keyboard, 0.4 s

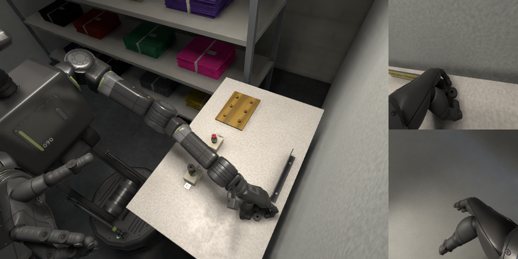R -186 287 106, 97 -11 23, 22 -4 -97, 96, tips 15 -12 123, 21 106 124, 4 106 125, -13 107 122, -28 104 102. L 122 792 193, 1 90 -43, -100 0 -2, 25, tips 16 -19 107, 16 -75 107, 7 -44 74, -10 -40 66, -21 -39 59. Base. Camera 1652, -9 81 58, 99 11 0

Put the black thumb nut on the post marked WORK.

L> a2 f2 s1 x1
